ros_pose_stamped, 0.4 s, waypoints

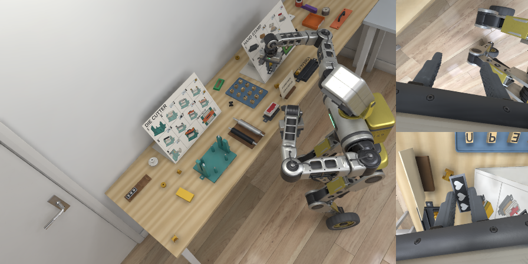R 272 -498 149, 0 0 -100, 83 -55 0, 22. L 271 -71 103, 0 0 -100, -100 7 0, 64. Base. Camera 563 781 1576, 10 -55 -83, -98 10 -18
right_pose: {position: {x: 0.2717, y: -0.4984, z: 0.1486}, orientation: {x: -0.881, y: -0.474, z: 0.002, w: 0.002}}
right_gripper: {position: 0.0225}
left_pose: {position: {x: 0.2712, y: -0.0713, z: 0.1026}, orientation: {x: -0.683, y: 0.730, z: 0.000, w: 0.001}}
left_gripper: {position: 0.0645}
base: {forward: 0.0000, left: 0.0000, turn_left: 0.000}

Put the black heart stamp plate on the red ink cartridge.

right_pose: {position: {x: 0.2949, y: -0.4643, z: 0.1381}, orientation: {x: -0.720, y: -0.694, z: -0.001, w: 0.002}}
right_gripper: {position: 0.0179}
base: {forward: 0.0001, left: 0.0002, turn_left: 0.000}
